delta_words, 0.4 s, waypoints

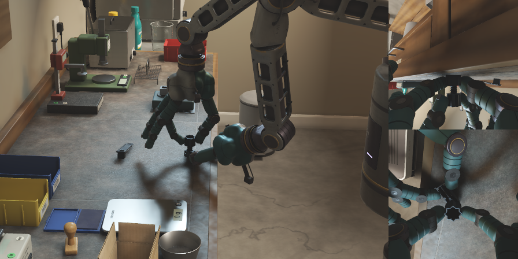R 2 840 1915, 0 100 1, -98 0 -18, 30, tips 0 -31 232, 37 136 226, 0 28 234, -37 140 225. L 39 888 1875, -60 50 62, -72 -2 -69, 19, tips 0 25 230, 37 -125 232, 0 -22 234, -37 -124 232. Camera 910, 1 39 92, 100 -2 0

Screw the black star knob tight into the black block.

R left 1 down 1 cw 48 close 14t500510497i500488506m500485495r500492504 L down 2 tipaway 0 close 15t500483493i500500500m500526490r500500500
